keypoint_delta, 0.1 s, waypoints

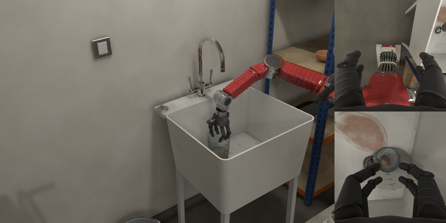R 193 993 1472, -7 99 9, -57 -11 82, 40, tips 19 -28 147, 18 28 147, -18 28 147, -18 -28 147. L 571 637 1056, 0 100 0, -50 0 86, 126, tips 18 74 147, 18 -74 147, -18 -74 147, -18 74 147. Camera 1149, -4 49 87, 100 9 0

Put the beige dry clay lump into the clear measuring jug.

R528461452510506490479491533t500486500i500515500m500515500r500484500 L500500500500500500500500501
